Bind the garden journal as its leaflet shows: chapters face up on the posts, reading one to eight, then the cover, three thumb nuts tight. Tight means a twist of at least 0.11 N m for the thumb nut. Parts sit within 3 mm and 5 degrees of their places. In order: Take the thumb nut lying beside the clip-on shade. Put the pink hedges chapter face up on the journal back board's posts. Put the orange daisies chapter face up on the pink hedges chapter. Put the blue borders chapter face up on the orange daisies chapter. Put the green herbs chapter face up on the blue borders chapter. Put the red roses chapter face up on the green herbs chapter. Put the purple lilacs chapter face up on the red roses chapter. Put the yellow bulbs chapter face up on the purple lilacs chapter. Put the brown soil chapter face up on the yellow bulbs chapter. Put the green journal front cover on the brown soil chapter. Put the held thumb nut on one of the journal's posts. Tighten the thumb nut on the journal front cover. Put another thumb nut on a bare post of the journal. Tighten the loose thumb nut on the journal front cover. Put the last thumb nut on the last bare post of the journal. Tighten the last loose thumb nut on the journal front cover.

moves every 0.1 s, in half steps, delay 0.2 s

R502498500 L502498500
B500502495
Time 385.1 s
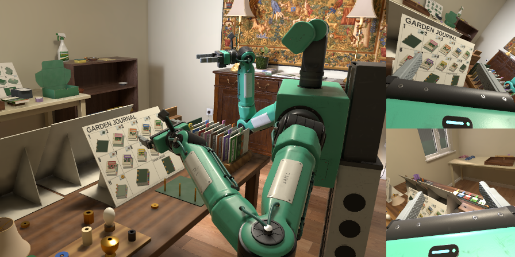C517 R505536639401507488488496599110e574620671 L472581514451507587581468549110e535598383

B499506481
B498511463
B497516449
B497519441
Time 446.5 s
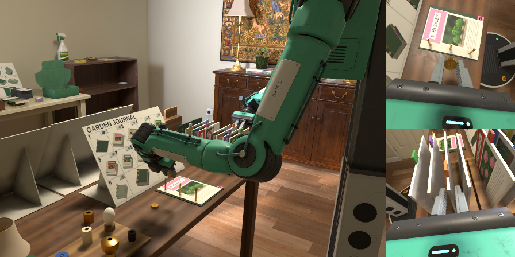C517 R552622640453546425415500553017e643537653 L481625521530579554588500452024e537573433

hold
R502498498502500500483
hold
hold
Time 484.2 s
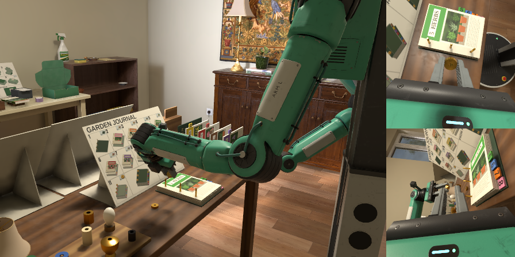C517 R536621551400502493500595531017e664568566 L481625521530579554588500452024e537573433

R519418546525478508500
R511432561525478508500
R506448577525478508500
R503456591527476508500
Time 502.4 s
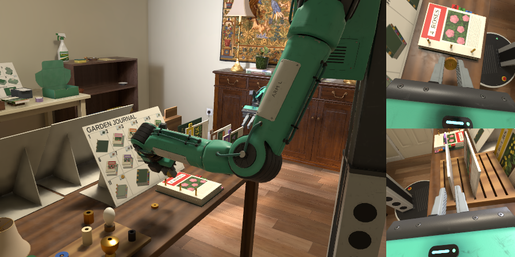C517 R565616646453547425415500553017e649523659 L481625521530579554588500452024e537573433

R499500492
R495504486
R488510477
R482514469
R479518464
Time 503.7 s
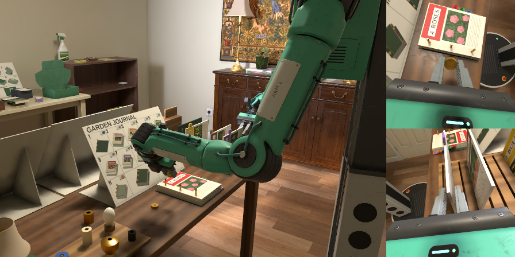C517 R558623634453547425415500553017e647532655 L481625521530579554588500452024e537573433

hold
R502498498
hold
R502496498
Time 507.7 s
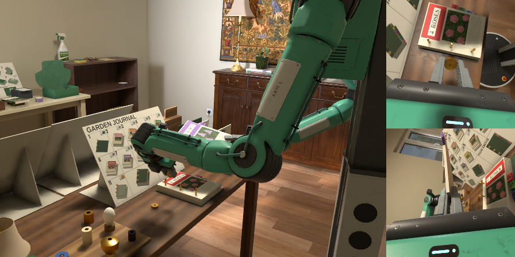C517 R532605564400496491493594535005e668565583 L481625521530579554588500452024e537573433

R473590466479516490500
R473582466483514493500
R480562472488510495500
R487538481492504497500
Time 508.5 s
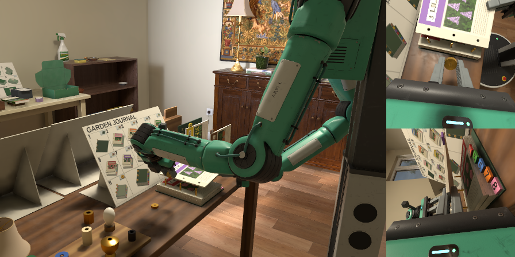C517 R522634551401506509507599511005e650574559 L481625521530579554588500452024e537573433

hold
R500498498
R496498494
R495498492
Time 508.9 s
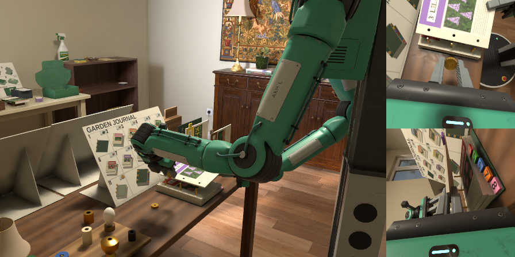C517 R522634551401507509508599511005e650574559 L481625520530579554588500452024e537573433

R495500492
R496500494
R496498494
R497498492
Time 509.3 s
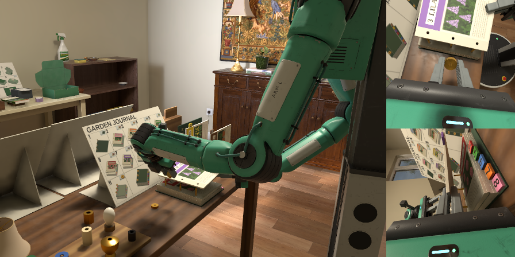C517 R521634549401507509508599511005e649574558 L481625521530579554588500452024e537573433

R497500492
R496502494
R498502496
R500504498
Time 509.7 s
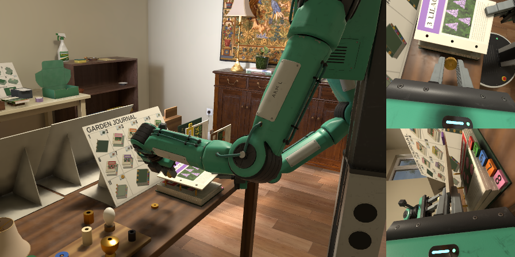C517 R520634548401507509508599511005e648575556 L481625521530579554588500452024e537573433

R502508500
R502508502
R502506502
R502504500
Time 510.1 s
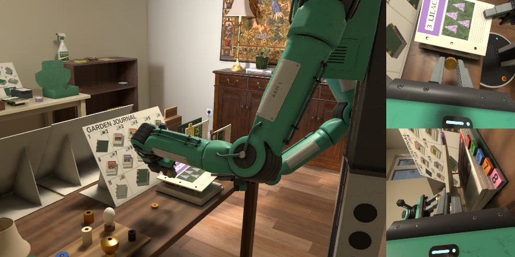C517 R519636547401507509508599511005e646575556 L481625521530579554588500452024e537573433

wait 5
R502498502
hold
hold
hold
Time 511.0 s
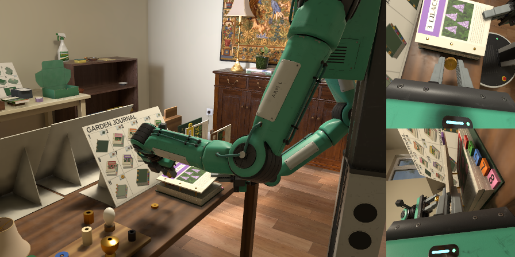C517 R519637547401507509508599511005e645575556 L481625521530579554588500452024e537573433

R502504502
R502510502
R502514500
R502518500
R502518500
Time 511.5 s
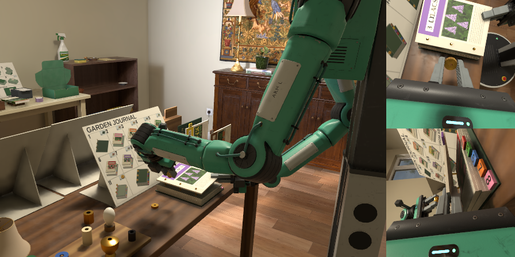C517 R519639547401506509507599510005e645576557 L481625520530579554588500452024e537573433

R502508502500502500514
R502502500500502502505
R504500500
R510500501
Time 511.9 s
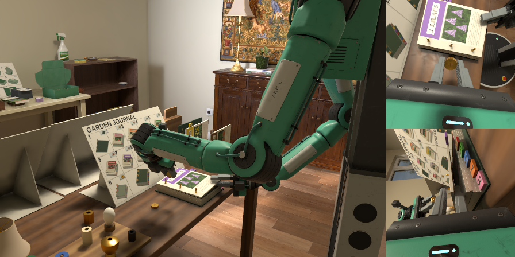C517 R519641547401506510507599510018e643577557 L481625521530579554588500452024e537573433

R520496500e515496509
R536496497500498500500
R546490498502498500508
R550468504508494503500
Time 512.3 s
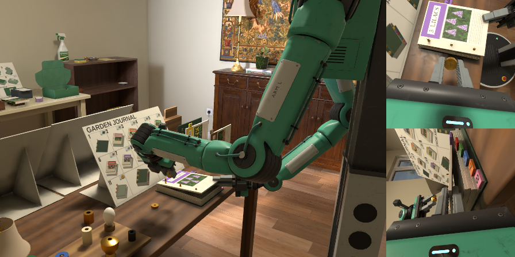C517 R521642547401506510507599510009e644576557 L481625521530579554588500452024e537573433

R543444511516488503500
R537420519522482506500
R530404524525478508500
R528396526527476508500
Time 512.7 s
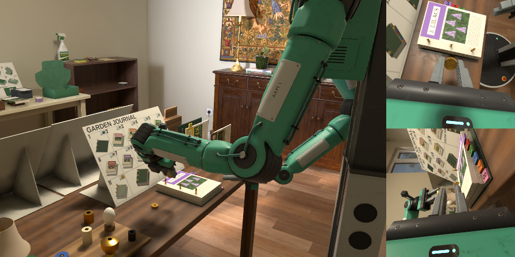C517 R532633548400505503505598519017e655572561 L481625520530579554588500452024e537573433

R526396526527476508500
R523402534527476508500e542464604
R519412546529476508500e527464618
R509432565527476508500e508466631
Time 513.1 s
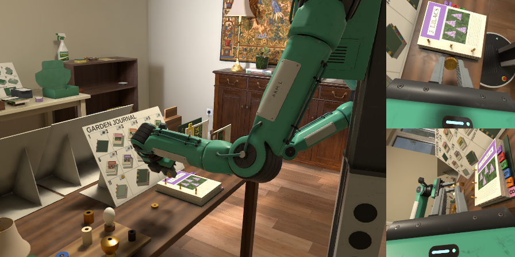C517 R537611554401501486495592539017e669565577 L481625521530579554588500452024e537573433

R498448584527478508500e489466640
R493456596527478508500e477460645
R490462598528478506500
R491464596526478506500
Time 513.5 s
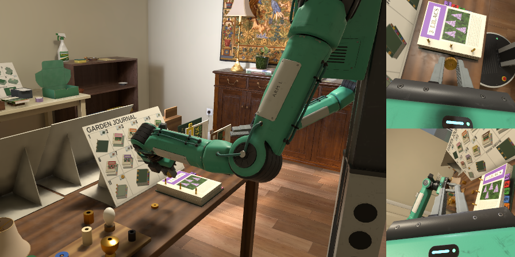C517 R538597570405501469483581556017e672557605 L481625521530579554588500452024e537573433

R492462598525478508500
R493462596527478508500
R490464598528478506500
R488472597528478506500e446416596
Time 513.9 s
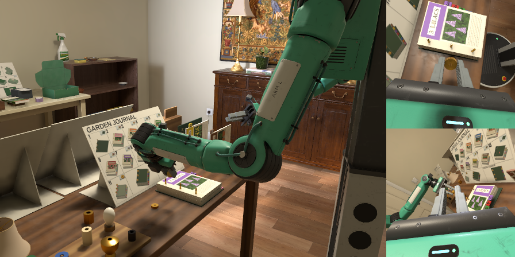C517 R536589591411504454469568567017e665544634 L481625521530579554588500452024e537573433

R486482599528478506500
R484496599528476506500
R482506599527476508500
R482512601529476508500
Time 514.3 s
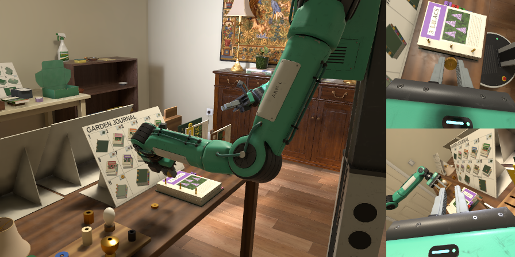C517 R533584613420512441454551572017e654525655 L481625521530579554588500452024e537573433

R482514603530476506500
R480514603530478506500
R480514603530478506500
R480516601530476506500
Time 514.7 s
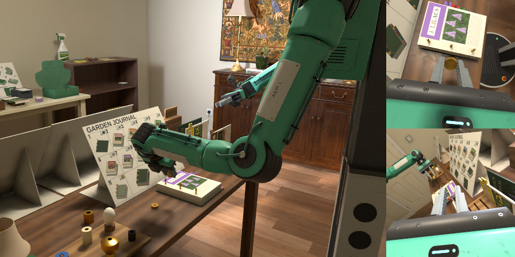C517 R529587636431522431438533571017e643520663 L481625521530579554588500452024e537573433

R482520597530476506500
R485536587528478506500
R490556571526480506500
R496574552524482504500
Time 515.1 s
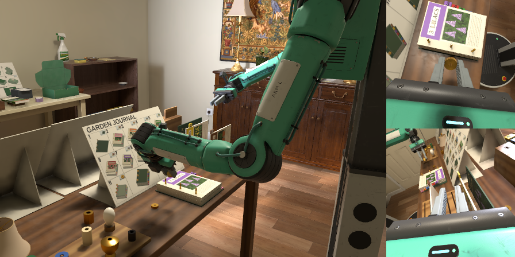C517 R525592659443534425425514564017e631525664 L481625521529579554588500452024e537573433

R501582538522484504500
R502568524516488503500
R501544514512492503500
R502520504
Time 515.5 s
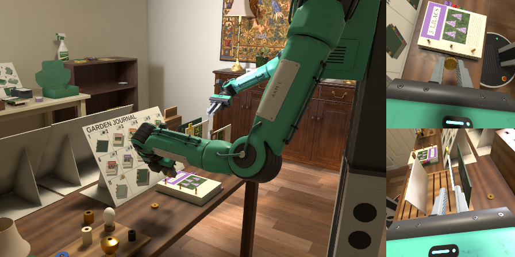C517 R525608670452544425417502555017e615535661 L481625521530579554588500452024e537573432

hold
hold
hold
hold
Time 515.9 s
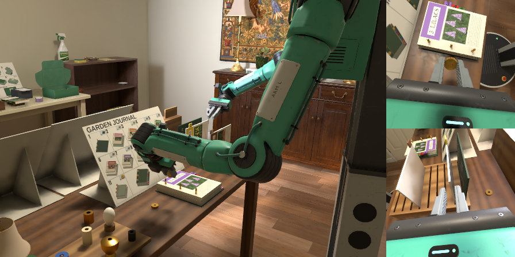C517 R524612672453547425415500553017e610538659 L481625521530579554588500452024e537573432

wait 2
R500498496
hold
R502496496
R502496496
hold
R498500494
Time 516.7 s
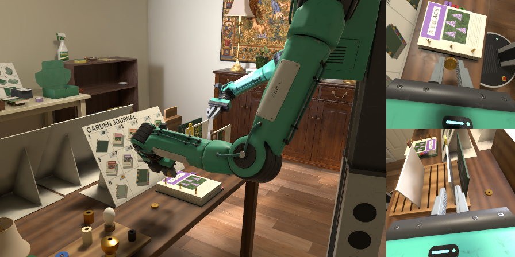C517 R524612672453547425415500553017e610538659 L481625521530579554588500452024e537573432

R495504486
R488512473
R481520460
R475524456
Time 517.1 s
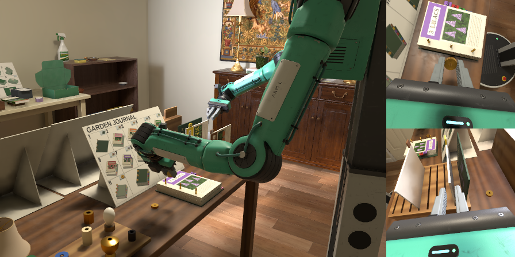C517 R523614670453547425415500553017e610539659 L481625521530579554588500452024e537573432

R477522458
R484514469
R492508479
R497502492
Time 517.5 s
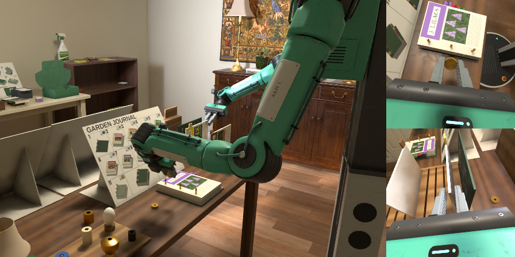C517 R518619661453547425415500553017e608542656 L481625521530579554588500452024e537573432

hold
hold
R502496498500500500483
hold
hold
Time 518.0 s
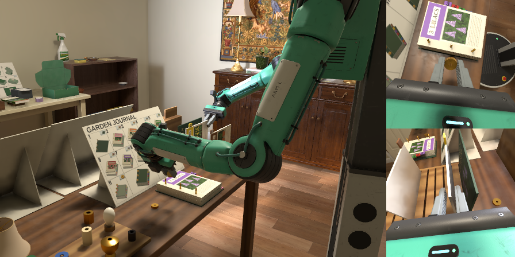C517 R517620660453547425415500553017e607544655 L481625521530579554588500452024e537573433

hold
R502496496
R502486496
R500472496
R502452498e515472519
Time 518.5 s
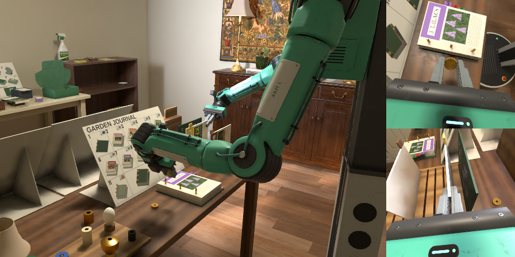C517 R517620660453547425415500553005e608544655 L481625521530579554588500452024e537573433

R502434496498500502500
R502416496492500505500
R500406496487500507500
R500394498483500511500
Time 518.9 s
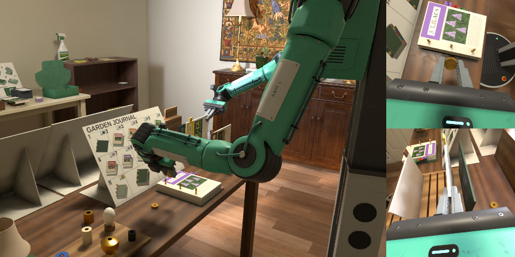C517 R517611660453547425415499553005e613537659 L481625521530579554588500452024e537573433

R500388494481500513500
R503390490479500512500
R505400482477502510500
R513428463476508504500
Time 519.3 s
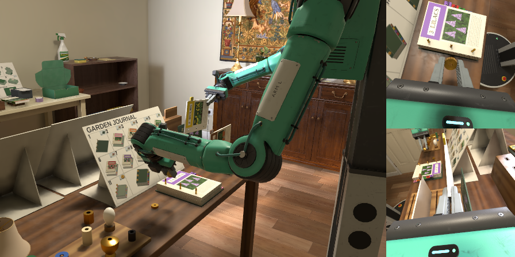C517 R517589660450535421416500554005e620530663 L481625521530579554588500452024e537573433

R521456439474512500500
R530482420472516496500e554478498
R535498410471520492500
R535504406471522490500
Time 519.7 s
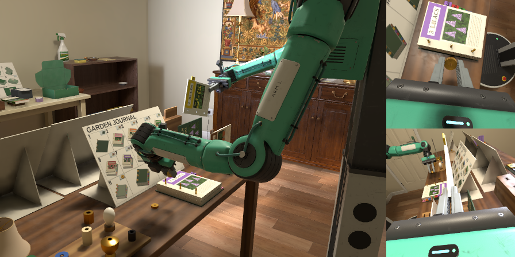C517 R519573652444519419419506558005e629524665 L481625521530579554588500452024e537573433

R535504406473520490500
R535504406473520490500
R535504406471520490500
R535506406471520490500
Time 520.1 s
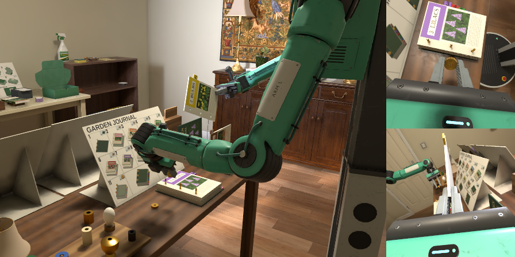C517 R526574633432507427430525567005e641520663 L481625521530579554588500452024e537573433

R535506406471520490500
R533506406471520490500e552540452
R531508410473520490500e550546444
R521516415473520490500e545560431
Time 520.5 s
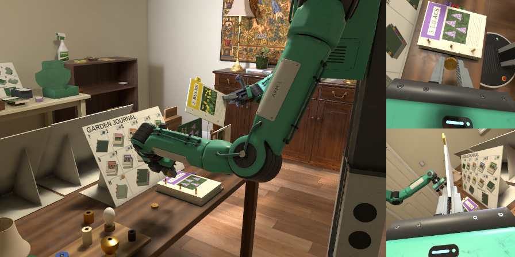C517 R533576613422498438444545569005e653525656 L481625521530579554588500452024e537573433

R510526423471520492500e538572423
R499536430471520492500
R493544435473520490500
R491546435473520490500
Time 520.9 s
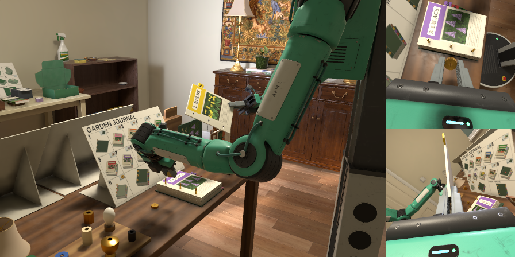C517 R537580595412493452459564565005e663537641 L481625521530579554588500452024e537573433

R491546435471520490500
R491546437471522490500
R491546437473522490500
R491546435473520490500
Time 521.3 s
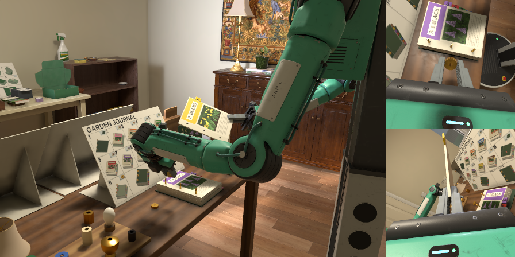C517 R535590581405492468475580555005e667553619 L481625521530579554588500452024e537573433

R491550437471520490500
R490558445473520490500e488532395
R488566453473520490500e479528404
R485580465475520490500e466530415
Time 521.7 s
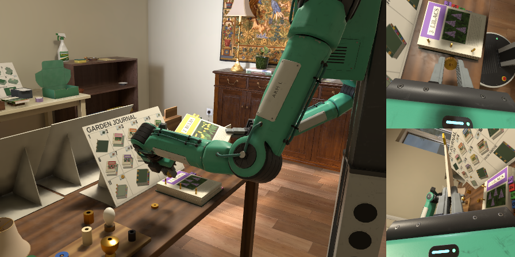C517 R533601568401494486489591539005e668563593 L481625521530579554588500452024e537573433

R480590472475518490500e455530428
R478592474477516490500e447530438
R478584474481514492500e446526446
R484562477488510495500e457520461
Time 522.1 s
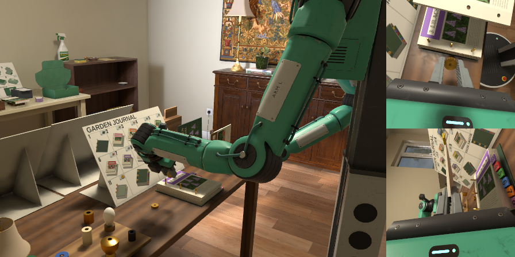C517 R529619559400501501501598521005e661570575 L481625521530579554588500452024e537573433

R489538481494506498500
R497516490496502498500
R500502498
hold
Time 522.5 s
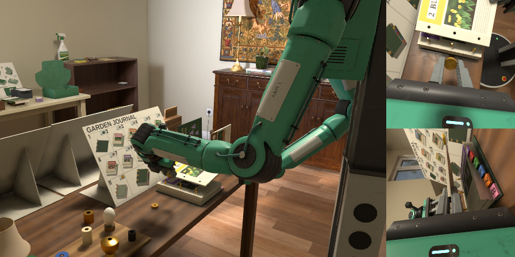C517 R525633554401505509506599511005e652574565 L481625521530579554588500452024e537573433

hold
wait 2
R502498502500500502500
hold
R502500502
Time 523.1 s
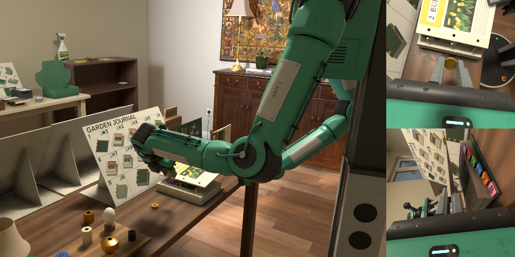C517 R524634554401507509508599510005e652574565 L481625521530579554588500452024e537573433

hold
hold
hold
R502498498
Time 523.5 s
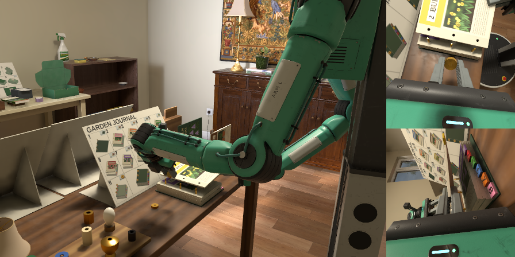C517 R524634554401506509507599510005e651574565 L481625521530579554588500452024e537573433

R498498496500500502500
R497498492
R495498492
R497498492
R497498492
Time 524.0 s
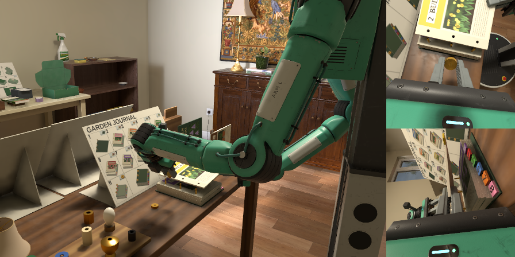C517 R524634553401506509507599510005e651575565 L481625521530579554588500452024e537573433

R497498492
R497498492
R497500492
R498502494
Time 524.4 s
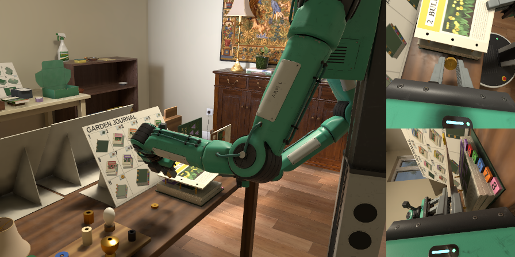C517 R522634551401506509507599510005e650575563 L481625521530579554588500452024e537573433

R500504496
R500506498
R500508500
R502508502
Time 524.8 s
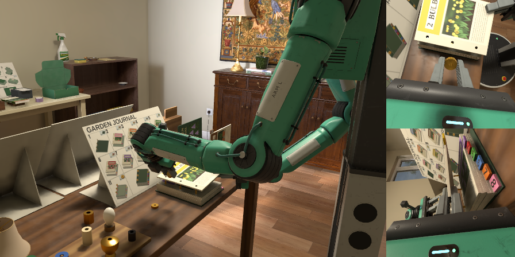C517 R522635550401506509507599510005e648575562 L481625521530579554588500452024e537573433

R502506502
hold
R502498500
hold
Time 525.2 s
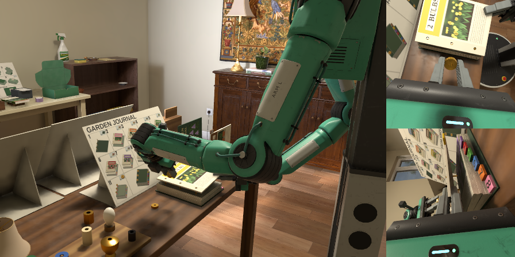C517 R522637550401506509507599510005e647576562 L481625521530579554588500452024e537573433

hold
R502502500
R502506500
R502510500
R502512500
R502510500
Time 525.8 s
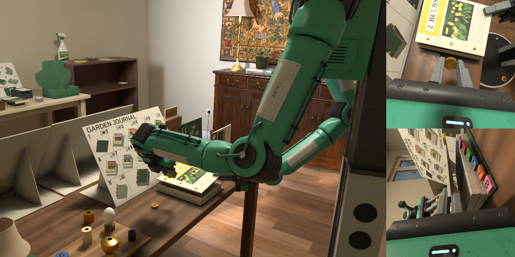C517 R522638550401506509507599510005e646576562 L481625521530579554588500452024e537573433

R502508500500500496515
R502504500500500496505
hold
hold
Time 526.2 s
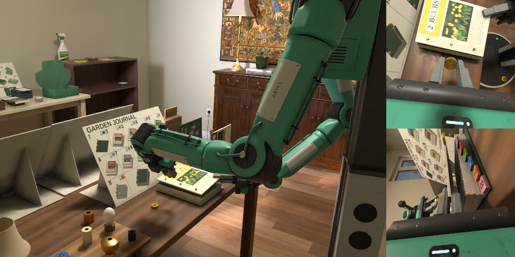C517 R522639550401504509505599509008e645577563 L481625521530579554588500452024e537573433

R502498502
R505498508
R511498517
R520498530
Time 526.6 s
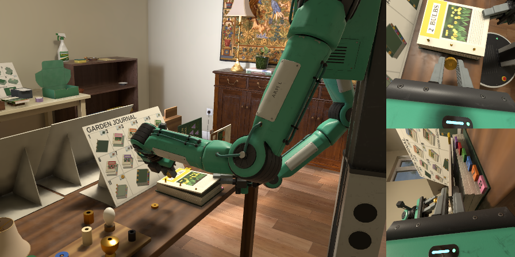C517 R522640550401505509506599509009e645577563 L481625521530579554588500452024e537573433

R529494540502500500508
R533478543506496500500
R531460537510490503500e542484551
R526436528518484505500e547478562
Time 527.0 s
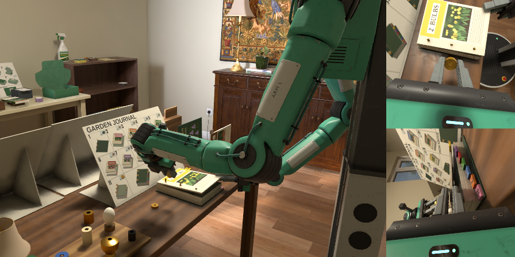C517 R525639556401506509507599510015e649576567 L481625521530579554588500452024e537573433

R524416522524480506500e553472568
R525404520528478506500e552466574
R525400520529478508500
R522404522529476508500
